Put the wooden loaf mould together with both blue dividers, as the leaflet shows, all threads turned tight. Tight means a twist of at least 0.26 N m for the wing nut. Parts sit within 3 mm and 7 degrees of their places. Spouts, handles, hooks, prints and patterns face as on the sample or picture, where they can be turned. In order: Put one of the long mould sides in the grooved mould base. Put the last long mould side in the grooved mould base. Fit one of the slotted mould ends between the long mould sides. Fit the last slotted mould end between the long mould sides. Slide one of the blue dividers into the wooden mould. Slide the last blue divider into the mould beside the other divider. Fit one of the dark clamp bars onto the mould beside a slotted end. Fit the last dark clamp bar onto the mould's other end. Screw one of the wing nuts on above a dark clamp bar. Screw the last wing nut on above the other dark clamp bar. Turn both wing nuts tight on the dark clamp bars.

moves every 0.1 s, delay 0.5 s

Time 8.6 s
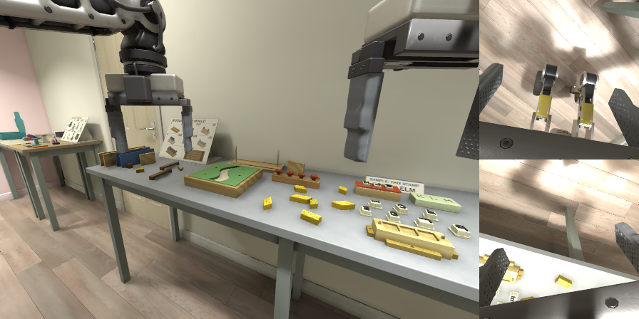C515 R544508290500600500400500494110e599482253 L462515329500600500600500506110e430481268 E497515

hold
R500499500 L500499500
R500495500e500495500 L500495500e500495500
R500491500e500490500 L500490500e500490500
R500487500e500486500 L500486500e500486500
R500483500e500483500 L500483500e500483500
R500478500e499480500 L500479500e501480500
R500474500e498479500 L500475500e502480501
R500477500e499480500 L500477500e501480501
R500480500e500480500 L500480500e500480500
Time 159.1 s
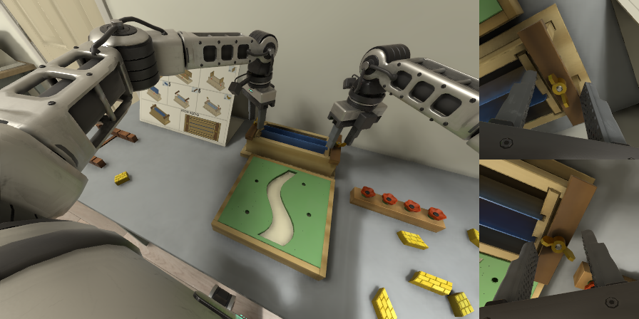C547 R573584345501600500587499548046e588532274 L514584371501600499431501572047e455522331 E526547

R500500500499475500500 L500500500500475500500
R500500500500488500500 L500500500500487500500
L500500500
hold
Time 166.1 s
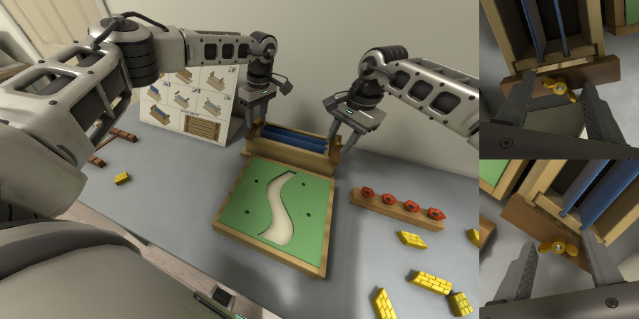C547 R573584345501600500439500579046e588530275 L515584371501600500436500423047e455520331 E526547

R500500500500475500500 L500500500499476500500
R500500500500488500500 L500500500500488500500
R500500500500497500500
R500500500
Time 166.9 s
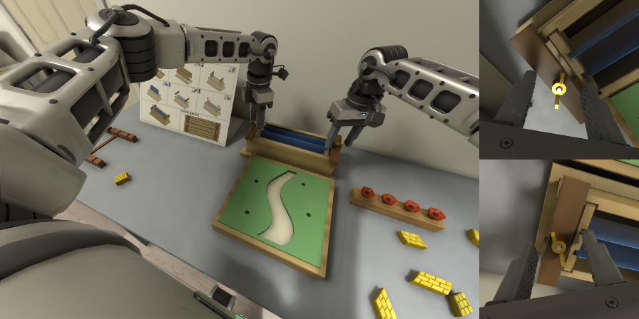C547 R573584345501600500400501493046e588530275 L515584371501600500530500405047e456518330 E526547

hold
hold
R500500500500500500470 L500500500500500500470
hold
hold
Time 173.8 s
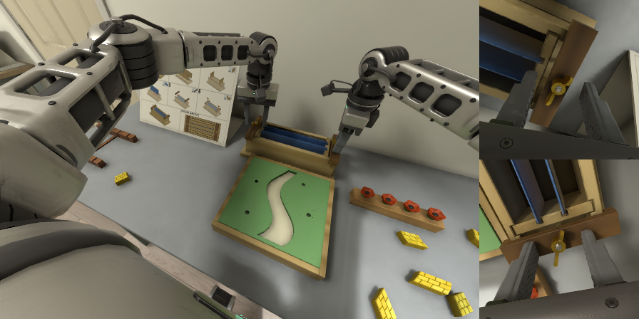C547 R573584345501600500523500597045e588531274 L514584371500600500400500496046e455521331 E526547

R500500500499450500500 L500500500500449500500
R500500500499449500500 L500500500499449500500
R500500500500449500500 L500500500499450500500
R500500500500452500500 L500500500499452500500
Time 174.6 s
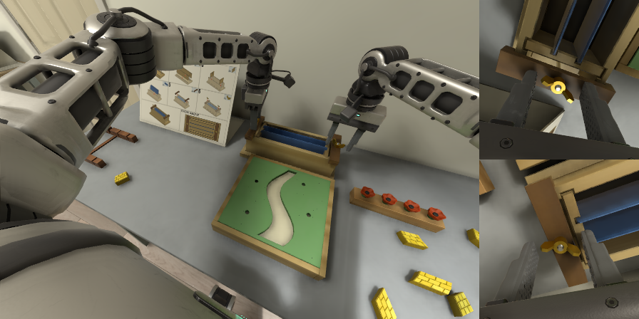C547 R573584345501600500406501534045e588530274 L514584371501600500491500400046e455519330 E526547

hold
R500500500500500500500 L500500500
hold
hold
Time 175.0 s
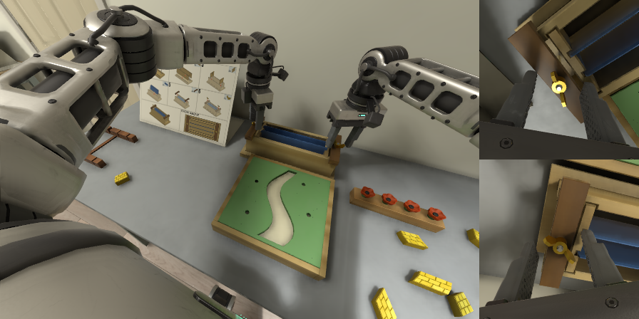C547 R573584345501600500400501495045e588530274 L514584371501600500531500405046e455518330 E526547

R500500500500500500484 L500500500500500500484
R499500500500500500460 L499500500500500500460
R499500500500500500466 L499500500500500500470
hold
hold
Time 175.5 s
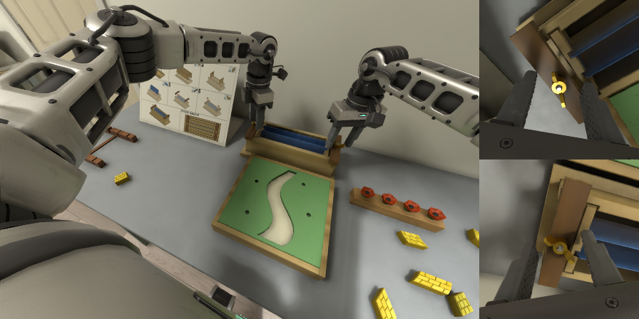C547 R573584345501600500400501494045e588530274 L514584371500600500532500405046e455518330 E526547

R500500499500503500500 L500500500500503500500
R500500499500517500500 L500500500500517500500
R500500500500532500500 L500500500500532500500
R500501500500543500500 L499501500500542500500
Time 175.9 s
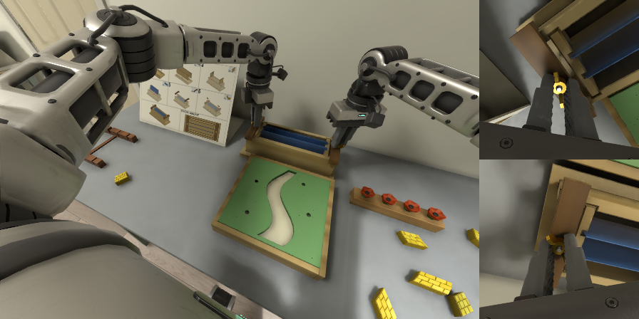C547 R573584345501600500400501494012e588530274 L514584371501600500532500405012e455518330 E526547

R500501500501548500500 L499501500500548500500
R501501500501550500500 L499501500500550500500
R501501500500551500500e499506500 L500501500500551500500
R501501500500551500500 L500501500501551500500
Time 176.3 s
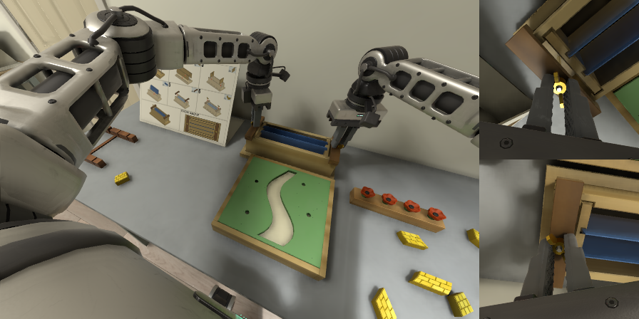C547 R573584345501600500402501519012e588530274 L514584371501600500507500400012e455519331 E526547

R501501500500551500500 L499501500501551500500
R501501500501551499500 L499500500500550500500
R501501500501551499500 L499500500500550500500
R501501499500551500500 L499500500500551500500
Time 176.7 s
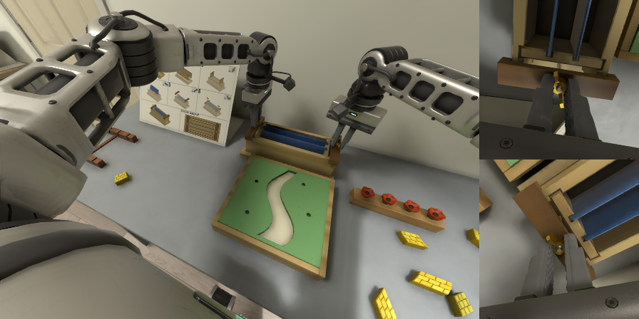C547 R573584345501600500442500581012e588531274 L514584371500600499437500422012e455520331 E526547

R501501499500551500500 L499500500500551499500
R501501499501550500500 L499500500500550499500e498500500
R501501500501550500500 L499500500501550500500
R501501500500551500500 L500500501501551500500
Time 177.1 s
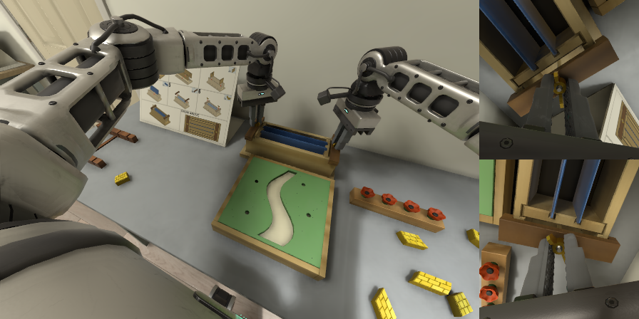C547 R573584345501600500525500597012e588532274 L514584371500600500400500498012e455522331 E526547

R501501500500551499500 L500500501500551500500
R501501500500551499500 L499500501500550500500
R501501499500551500500 L499500500500550500500
R501501499500551500500 L499500500500551500500
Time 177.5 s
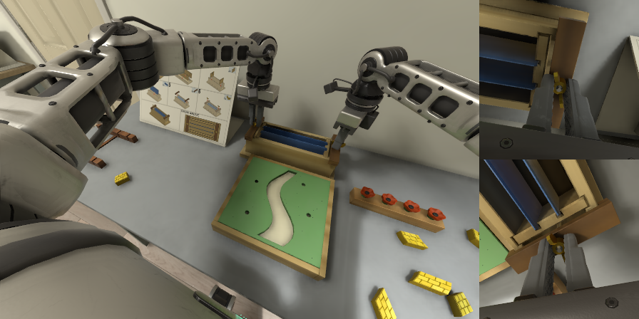C547 R573584345500600500580500561012e588533274 L514584371500600500421500561012e454522331 E526547

R501501499500551499500 L499500500500551500500
R501501500500551499500 L499500501500550500500
R501501500501550499500 L499500501501550500500
R500501500501550499500 L499500501501551499500e498497500
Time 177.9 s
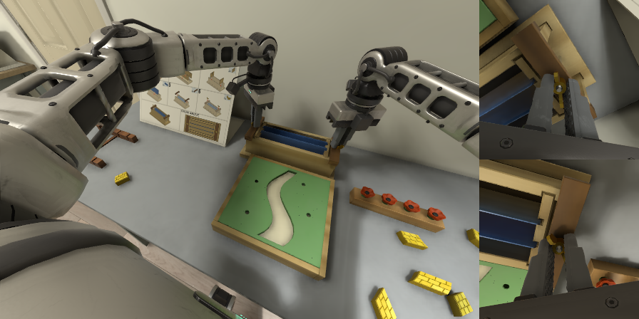C547 R573584345500600500597500478012e588533274 L514584371500600500495500600012e454523331 E526547

R500501500500551500500 L500500501500551500500
R500501500500551500500 L500500501500550500500
R500501500501549500500 L500500500501550500500
R500501500501538500500 L499500500501551500500
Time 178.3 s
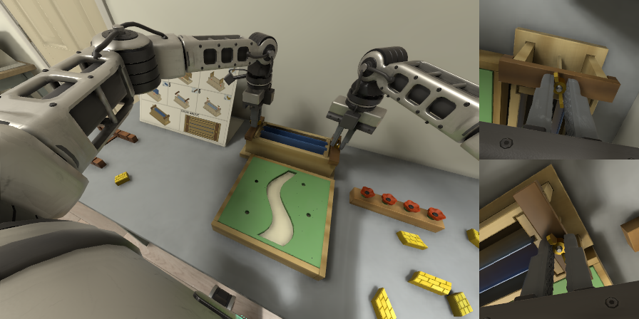C547 R573584345501600500562500422012e588534274 L514584371500600500559500581012e454524331 E526547

R500501500500526500500 L500500500500551500500
R500501500500521500500 L500500500500550500500
R500501500500520500500 L500500500500548500500
R500501500500519500500 L500500500500538500500
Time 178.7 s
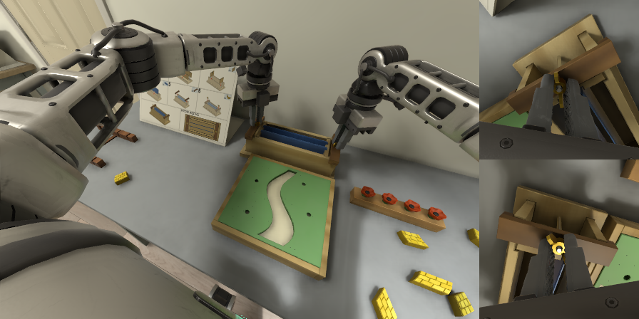C547 R573584345501600500491500400012e588534274 L514584371500600500599500517012e454523331 E526547

R500501500500518500500 L500500500500525500500
R500501501501518500500 L500500500500512500500
R500501500501519500500
R500501500501519500500
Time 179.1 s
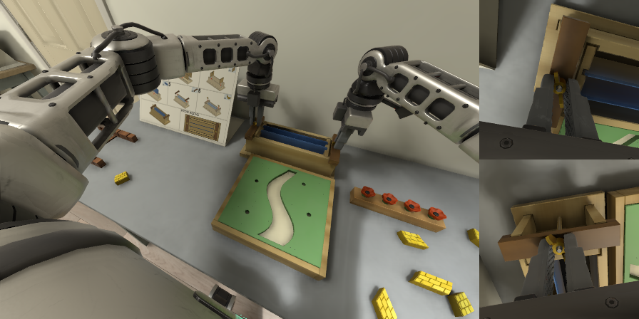C547 R573584345501600500458500409012e588534274 L514584371500600500583500444012e454524331 E526547

R501501501500518500500 L500500500500500500534
R501501501500512500500
hold
hold
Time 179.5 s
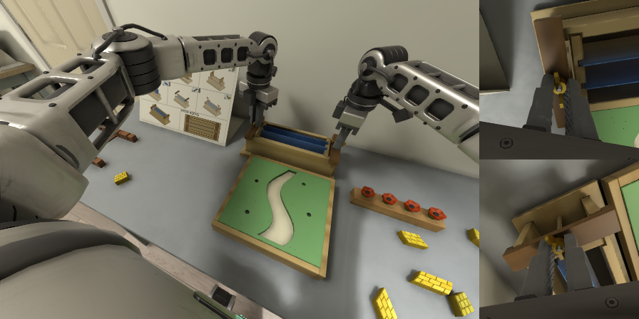C547 R573584344501600500435501424012e588535274 L514584371500600500568500427012e454525331 E526547

L500500500500497500500
L500500500500484500500
L500500501500468500500
L500500501500456500500
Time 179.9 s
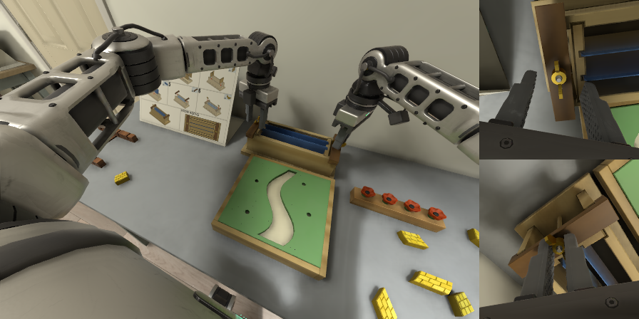C547 R573584345501600500423500436013e587535275 L514584371500600500568500427046e454525331 E526547

L500500500500450500500
L500500500500448500500e500496500
L500500500499447500500
L500500500499447500500
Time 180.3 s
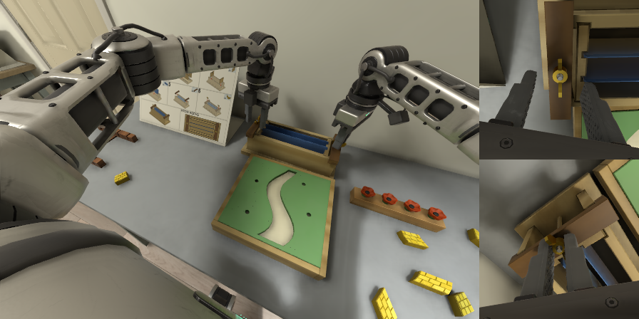C547 R573584345501600500423500436013e588535275 L514584371500600500584500446046e454525331 E526547

L500501500500447500500
L500500500500447500500
L500500501500447500500
L499500501500447500500
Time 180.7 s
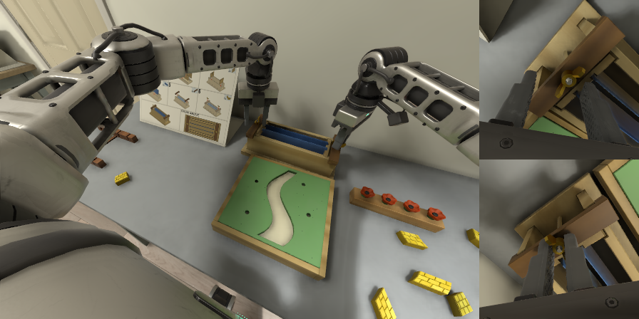C547 R573585345501600500423500436013e587535275 L514585371500600500595500531046e454525331 E526547

L500500500500447500500e501495500
L500500500500447500500
L500500500499447500500
L500500500499447500500
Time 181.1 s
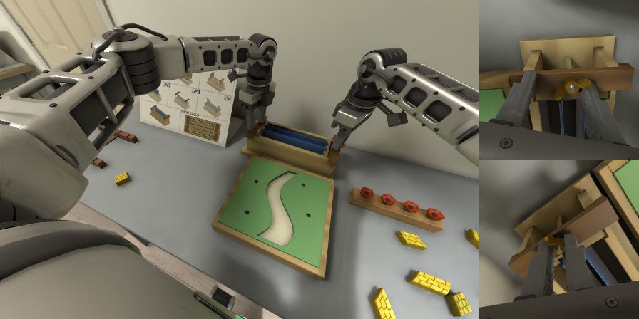C547 R573585345501600500423501436013e587535275 L514585371500600500552500585047e454524331 E526547

L500500500500449500500
L500500500500461500500
L500500500500475500500
L500501501500488500500
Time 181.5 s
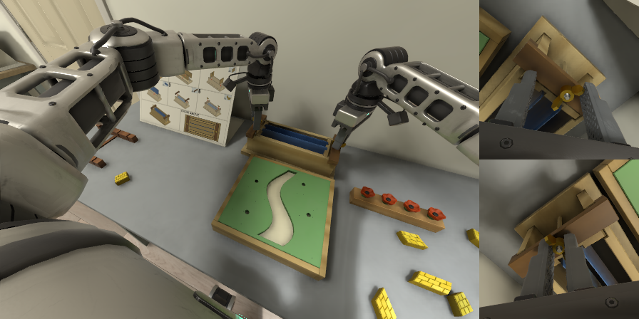C547 R573584345501600500423501436012e587535275 L514584371501600499465501594046e454523331 E526547

hold
L500500500
hold
L500500500500499500500
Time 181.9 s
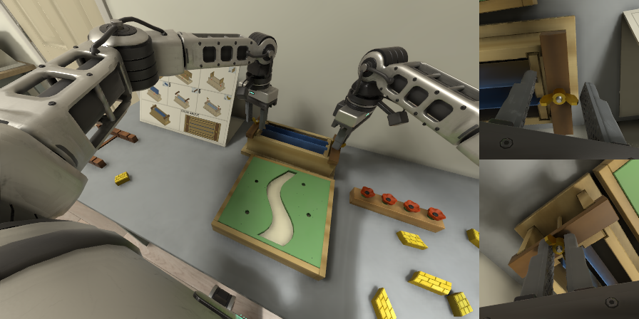C547 R573584345501600500424501436012e588535275 L514584371501600500423501564046e454522331 E526547

L502500503500496500500
L504500505500492500500
L504500506500491500500
L504500505500489500500
L503500503500478500500
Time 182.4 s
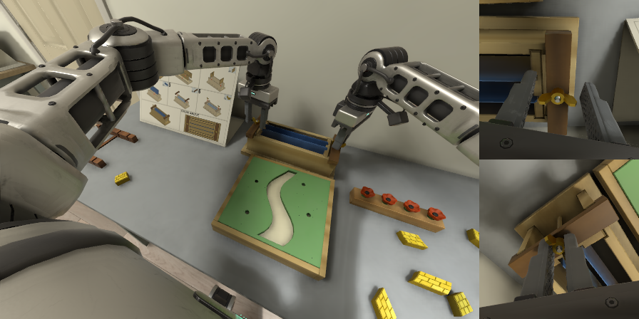C547 R573584345501600500424501436012e587535275 L514584371501600500422501563046e454522331 E526547

L501501501500466500500
L500500501500458500500
L500500500499453500500
L500500500499451500500
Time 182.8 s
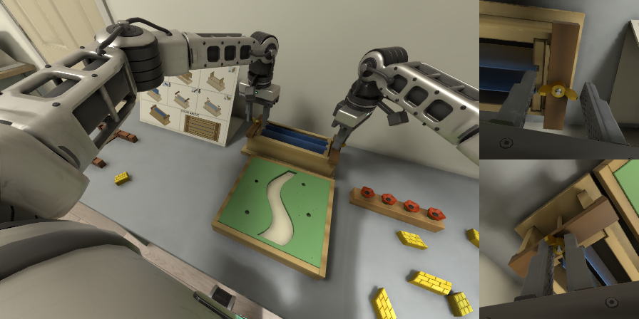C547 R573584345501600500424501436012e587535275 L516584373501600500414501551046e457523331 E526547

L500500500500453500500e501494500
L500500501500464500500
L500500500500476500500
L500501500500488500500
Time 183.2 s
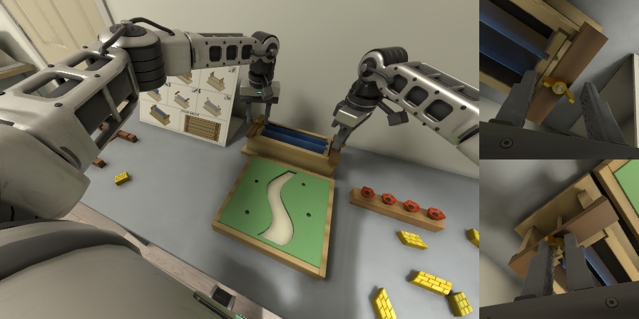C547 R573584345501600500424501436012e587535275 L516584374501600500400501493046e458522331 E526547

hold
hold
L500500500500500500484
hold
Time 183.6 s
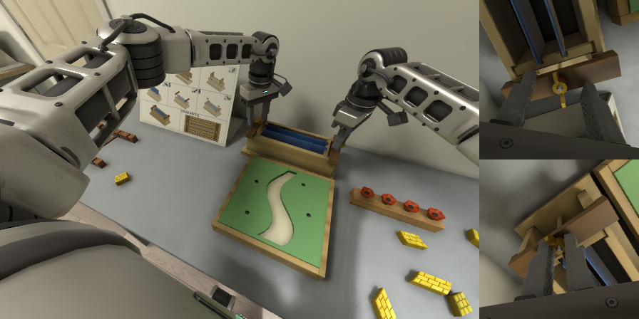C547 R573585345501600500424501436012e587535275 L516584374501600500419501441046e458521331 E526547

L499500501
hold
hold
L500500500500500500470
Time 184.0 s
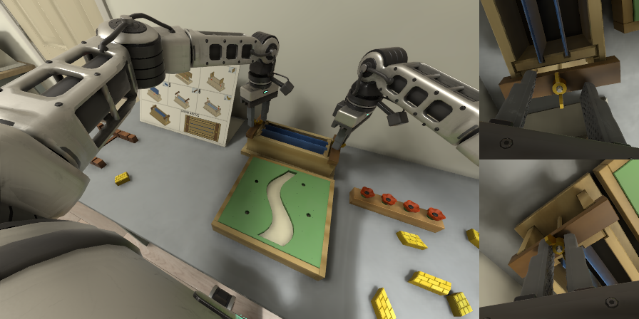C547 R573584345501600500424501436012e587535275 L516584374501600500421501439041e458521331 E526547

hold
hold
hold
R499501500500501500500 L500500500500503500500
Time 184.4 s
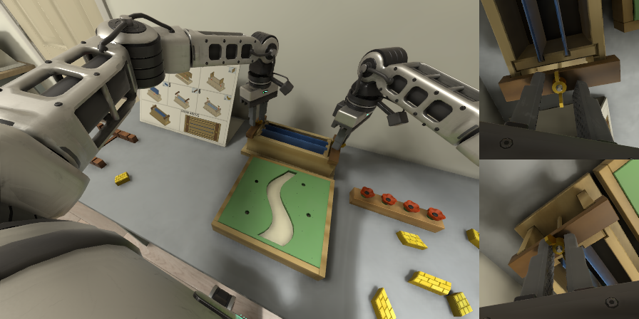C547 R573584345501600500424501436012e587535275 L516584374501600500421501439030e458521331 E526547

R499501500500504500500 L500501500500517500500
R499501500500507500500 L500501500500532500500
R500501501500506500500 L500501500500541500500
R500501501 L500502500500545500500
L500502500500546500500
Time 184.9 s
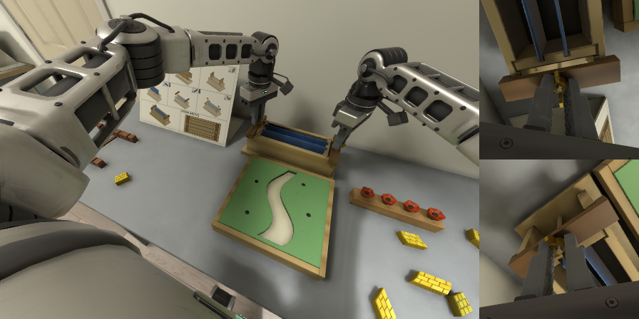C547 R573584345501600500424501436012e587535274 L516584374501600500421501439012e458521331 E526547

L500502500501546500500
L500502500501546500500
L500502500500546500500
L500502500500546500500
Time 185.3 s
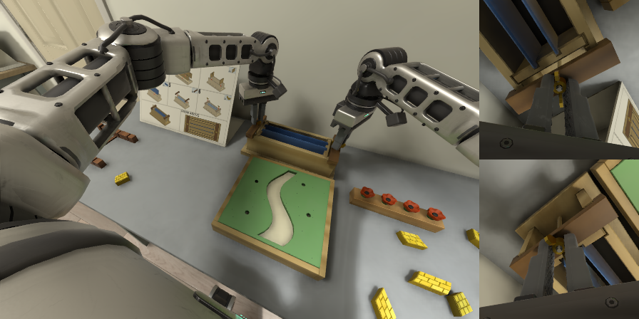C547 R573585345501600499420500440013e587535275 L516584374501600500400501493012e458522331 E526547

L500502500500547500500
L500502500501547500500
L499501500501546500500
L499501500500546500500
